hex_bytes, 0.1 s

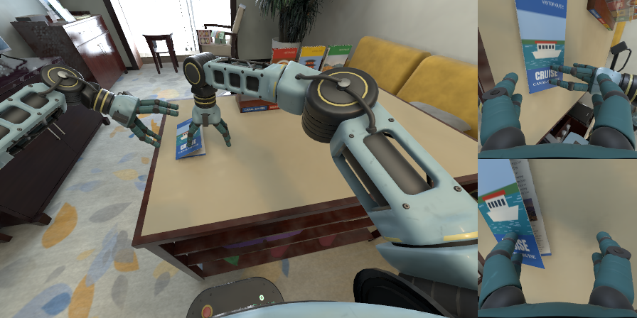R -101 358 419, -5 100 -1, 100 6 8, 112, tips 19 -66 131, 19 66 131, -19 66 131, -19 -66 131. L -230 295 410, 75 64 19, 62 -77 16, 112, tips 18 66 131, 19 -66 131, -19 -66 131, -19 66 131. Base. Camera 1195, 0 73 68, 100 0 0

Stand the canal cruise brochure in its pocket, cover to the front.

7D58008197AB8078000008008008008008008008008008008008008007D07D37F789F8137E7000800800800800800800800800800800800800800800800
